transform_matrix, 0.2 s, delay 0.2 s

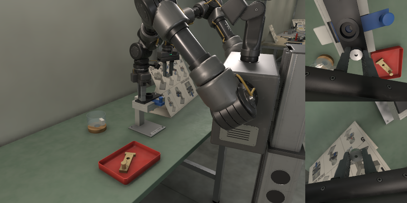R 437 -228 235, 0 0 -100, 61 79 0, 27. L 471 23 187, 0 0 -100, -73 69 0, 27. Camera 40 915 570, 36 -85 -38, -92 -39 0
right matrix: -0.793 0.609 -0.001 0.437 0.609 0.793 -0.004 -0.228 -0.002 -0.004 -1.000 0.235; gripper: 0.027
left matrix: -0.686 -0.728 0.001 0.471 -0.728 0.686 -0.001 0.023 0.000 -0.002 -1.000 0.187; gripper: 0.027

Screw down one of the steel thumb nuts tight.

right matrix: -0.793 0.609 -0.001 0.438 0.609 0.793 -0.004 -0.228 -0.002 -0.004 -1.000 0.235; gripper: 0.016
left matrix: -0.960 -0.281 0.000 0.471 -0.281 0.960 -0.002 0.023 0.001 -0.002 -1.000 0.187; gripper: 0.042
